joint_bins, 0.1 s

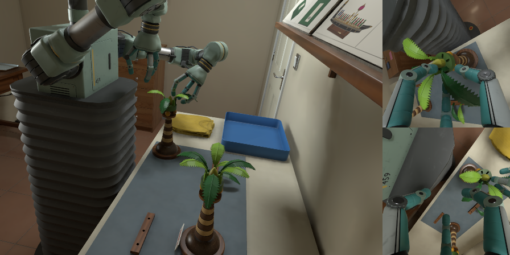R joints 127 14 -89 122 -74 89 -108, 255 12 384, -14 5 -99, 99 10 -13, 70, tips 0 -43 147, 37 21 147, -37 21 146. L joints 76 39 -64 104 -106 130 116, 369 138 272, -52 -31 -80, -10 95 -30, 38, tips 0 28 146, 23 -14 147, -23 -14 146. Torso joints 431. Base. Camera 571 -909 648, -12 89 -43, 98 18 10

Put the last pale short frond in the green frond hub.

128 128 128 128 128 128 128 126 128 128 128 128 128 128 128 128 128 128 128 128 128 128 128 128 85 128 128 128 129 127 128 128 128 128 128 128 128 128
